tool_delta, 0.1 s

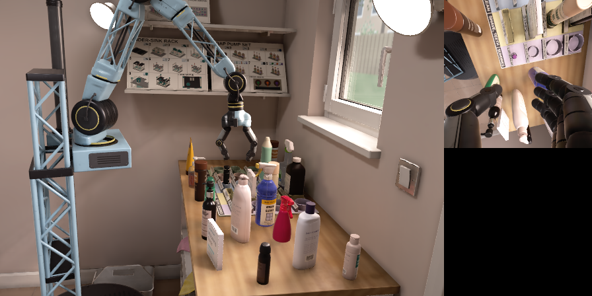R 77 382 1363, 9 100 -3, 99 -9 -8, 64, tips 0 -44 176, 30 42 178, 0 43 178, -30 42 178. Camera 644, 1 25 97, 100 -4 0

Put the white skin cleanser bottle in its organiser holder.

R464525471502497497499t500500500i500499500m500500500r500500500
